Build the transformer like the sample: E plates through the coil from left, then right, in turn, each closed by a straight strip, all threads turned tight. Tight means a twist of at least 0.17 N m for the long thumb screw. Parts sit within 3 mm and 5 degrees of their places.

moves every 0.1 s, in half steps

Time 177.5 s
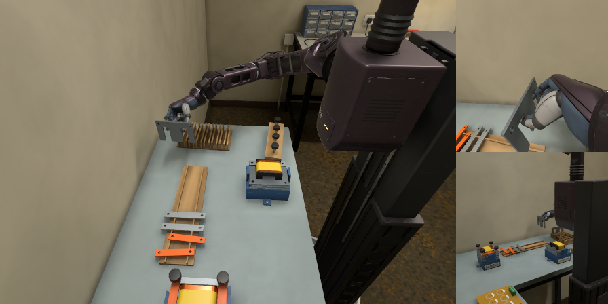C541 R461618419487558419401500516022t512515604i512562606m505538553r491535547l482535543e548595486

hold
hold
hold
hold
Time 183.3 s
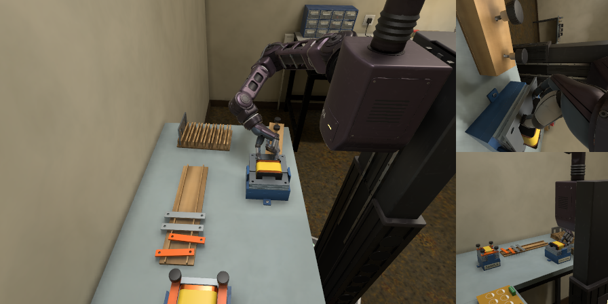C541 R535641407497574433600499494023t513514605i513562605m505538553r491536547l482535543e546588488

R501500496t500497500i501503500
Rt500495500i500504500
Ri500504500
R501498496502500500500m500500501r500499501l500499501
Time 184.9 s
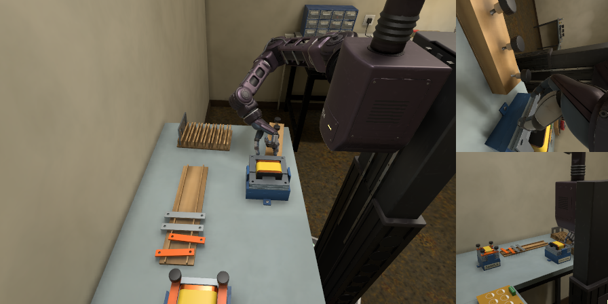C541 R536642417497582443600500494030t512510605i512569606m505536562r492534555l482533550e549584491

R499500465
R499498465
R499500473
R499504484
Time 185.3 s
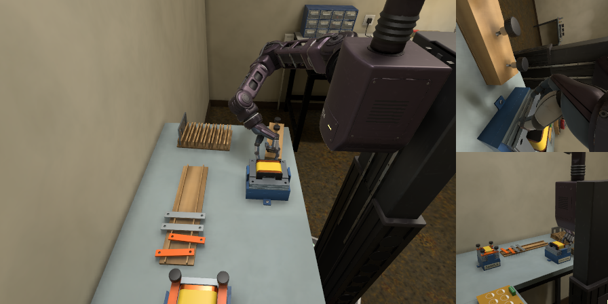C541 R535643410497582443600500494030t513510605i512569606m505536562r492534555l482533550e545587488

R500504490
R502502490
hold
R501500496i501500500
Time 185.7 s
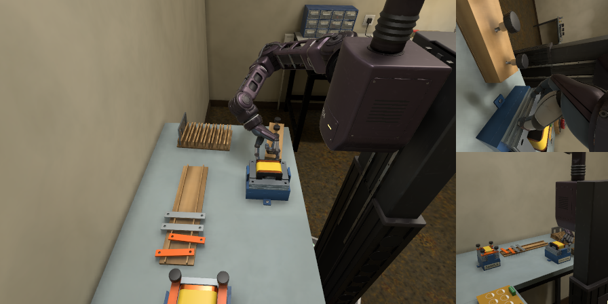C541 R535643409497582443600500494030t513510605i513568606m505536562r492534555l482533550e544588487

R501488506
R502472519
R502448529
R502432531i499500500
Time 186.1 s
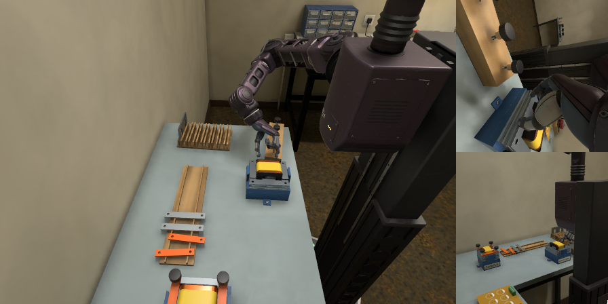C541 R535640412497582443600500494030t512510605i513569606m505536562r492534555l482533550e547584490

R502430523e516450522
R501440515e509452516
R501464506
hold
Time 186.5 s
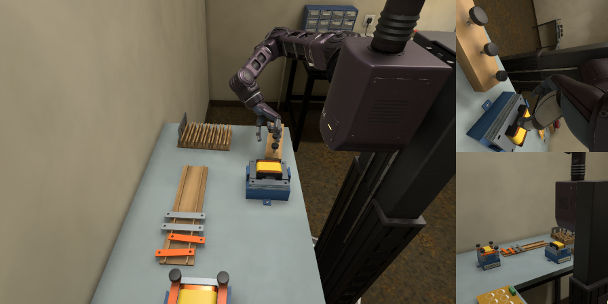C541 R536627416496582443600500494030t512510605i512569606m505536562r492534555l482533550e549576493

R500498498
hold
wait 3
R498502498
hold
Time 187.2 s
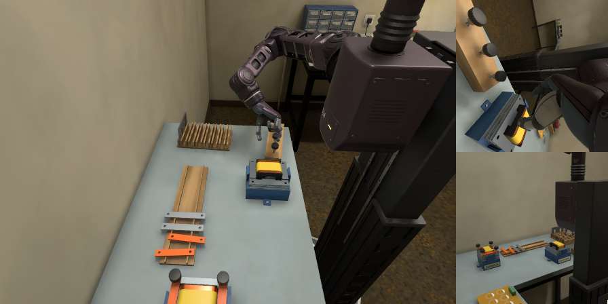C541 R536626416497582443600500494030t512510605i512569606m505536562r492534555l482533550e549576493

hold
hold
R485502485506512499500t500505500i500495500
R463506468513524498500
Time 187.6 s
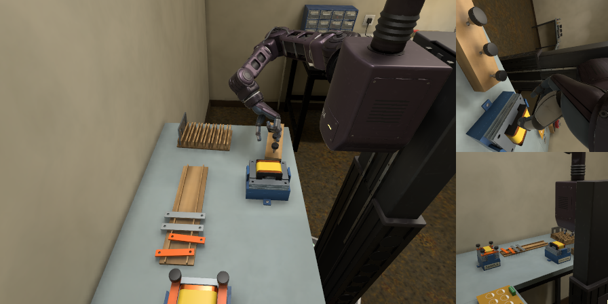C541 R535627416496583444600500492028t512511605i512567606m505536562r492534555l482533550e548576493

R439510449519538496500i500495500
R422512438524548492500t500504500i500495500
R414514430526556491500t500504500
R412514430527558489500t500502500
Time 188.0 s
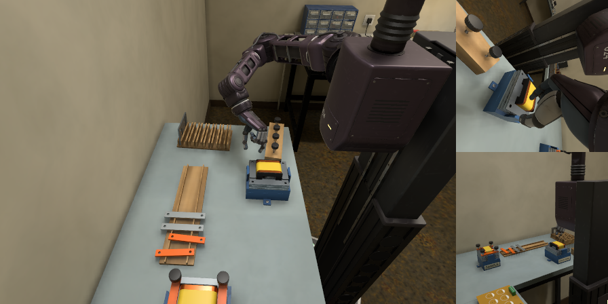C541 R520629405485591461593499462020t513516605i512561606m505536562r492534555l482533550e536579485

R412514430525558485500t501507499i501492499r500500499l500500499e424502438
R410514429524558482500t500502500i500499500r500500501l501500500e426498432
R408514429522556482500r500500501l500500501e431498427
R408516429520556480500l500500501e438504423
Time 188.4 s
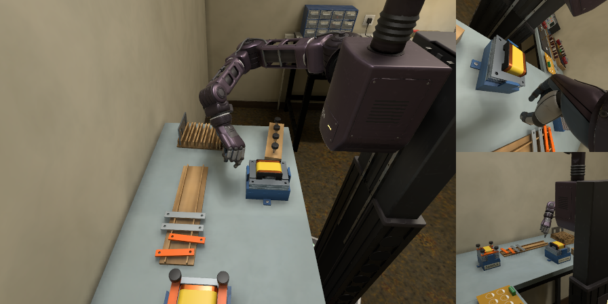C541 R502633393485597482571498430015t513520605i513559606m505536562r492534556l482533550e521580471

R408516429516558479500e442500419
R408516431515558476500e449502417
R408516431513558476500r500500499
R407516433509556473500
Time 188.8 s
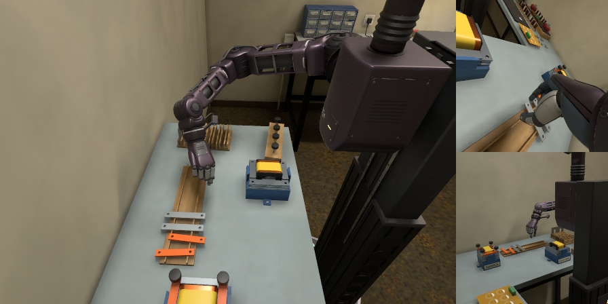C541 R484636380498600497539497408016t513519605i513559606m505536562r492534556l482533550e510581454

R409516433507556475500
R412516438505554474500
R429522447502546480500
R449532459501534484500
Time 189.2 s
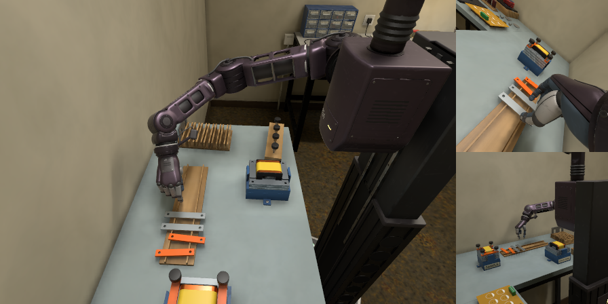C541 R468639368515599498504497400016t513519605i513559606m505536562r492534555l482533550e505583435

R476544475500520492500
R494550487499510496500
R505536497
R504516499
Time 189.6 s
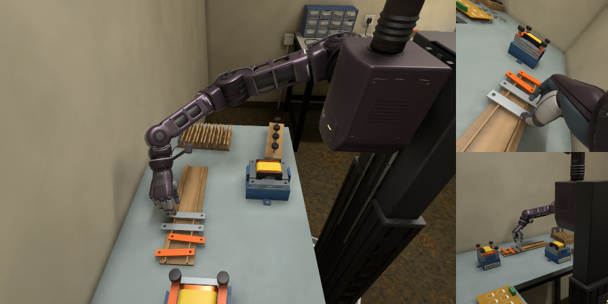C541 R465648364520598496495497400016t513519605i513559606m505536562r492534555l482533550e506589427

hold
hold
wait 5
R502498500
hold
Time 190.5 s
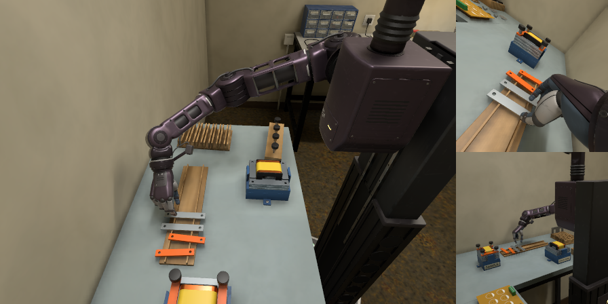C541 R465648364520598496495497400016t513519605i513559606m505536562r492534555l482533550e506589428

hold
R502498498
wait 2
R507516497502502502500
R509534496
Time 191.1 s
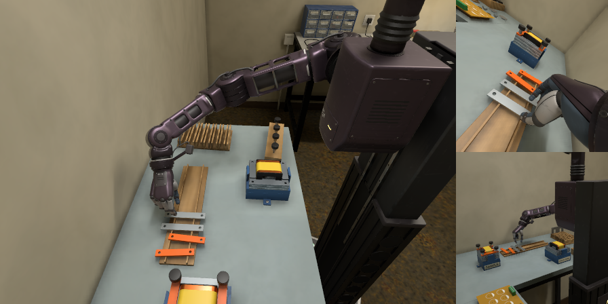C541 R465648365519598496495497400016t513519605i513559606m505536562r492534555l482533550e506589428

R511542496e506516491
R509536496
R507522497
hold
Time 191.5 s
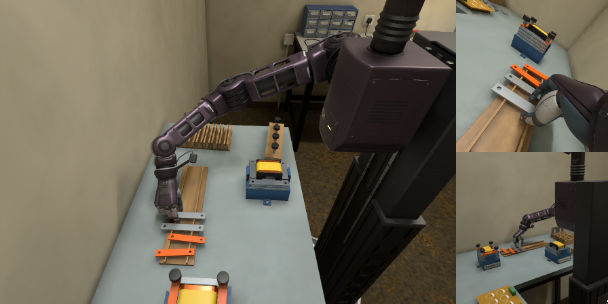C541 R467656364519598496494497400016t513519605i513559606m505536562r492534555l482533550e507592426

hold
Rt500506500i500494500
hold
R502500498t500506500i500493500
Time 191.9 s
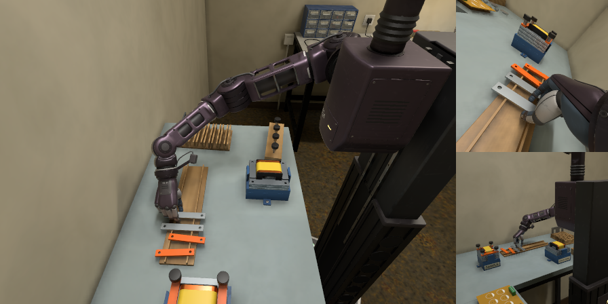C541 R467656364519598496494497400010t513523605i513555606m505536562r492534555l482533550e507592426

Rt500506500i501493500
Rt500504499i501495499
Rt501509497i502490497m500500499r500500499l500500498
Rt501515495i502485494m500500497r500500497l501500498
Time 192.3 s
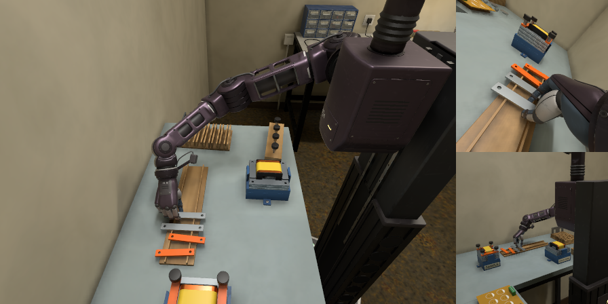C541 R467656364519598496494497400007t513524605i513553606m505536562r492534555l482533550e507592426

Rt501516494i502485494l501500498
Rm500500497r500500498l501500498
Rm500500497r500500498l501500498
Rt502515495r500500498l500500498
hold
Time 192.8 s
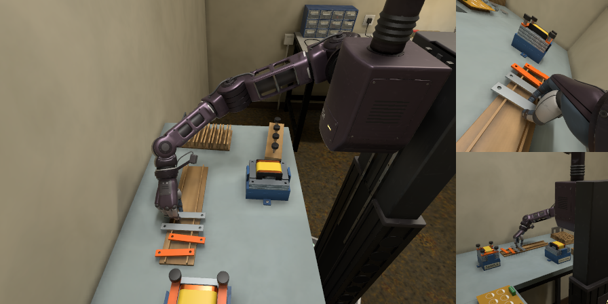C541 R467656364519598496494497400007t513525604i513552605m505536557r492534551l483533546e507592426

Rm500500497r500500498l500500498
hold
R502494498
R502474498m500501498r500501498l500501499
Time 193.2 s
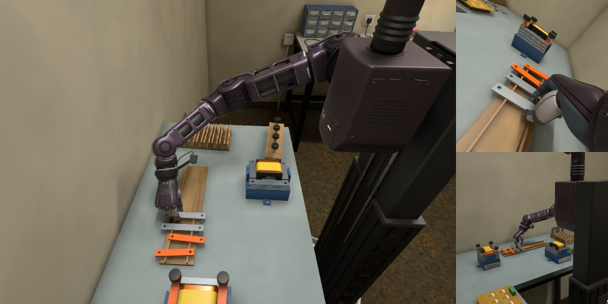C541 R467656364519598496494497400007t513525604i513552605m506536554r492534549l482533545e507592426

R502450498
R502424498
R502408498
R502400498r499501499l500501499e486442530
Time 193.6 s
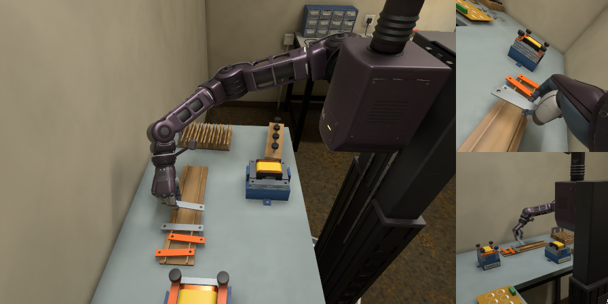C541 R467641364518598496494497400007t513525604i513552605m506537553r492535548l482534544e505586432

R502404498e489444524
R502412498e490446518
R503426496
R502454498
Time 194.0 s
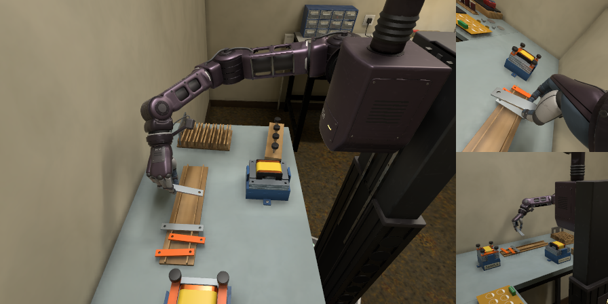C541 R467625364518598496494497400007t513525604i513552605m506537553r491535547l482535543e503575436

hold
hold
hold
hold
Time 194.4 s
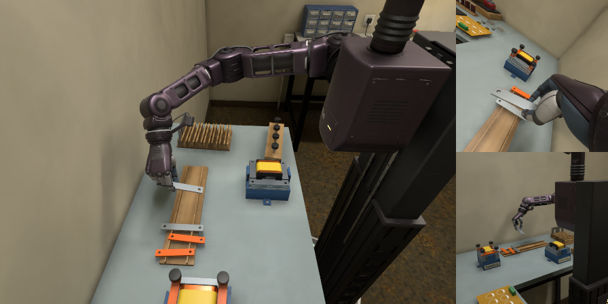C541 R467624364519598496494497400007t513525604i513552605m506537553r491535547l482535543e503574436

hold
R529502508499500496500
R557504519500500492500
R583508533499500485500
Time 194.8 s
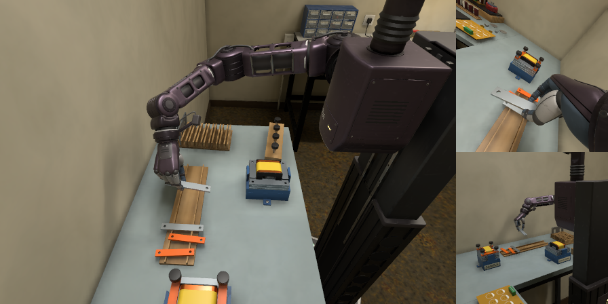C541 R472625366521598496494497400007t513525604i513552605m506537553r491535547l482535543e504575441

R595508537499500484500e523502572
R601510538500500482500
R603510536500498482500
R603512536500498482500
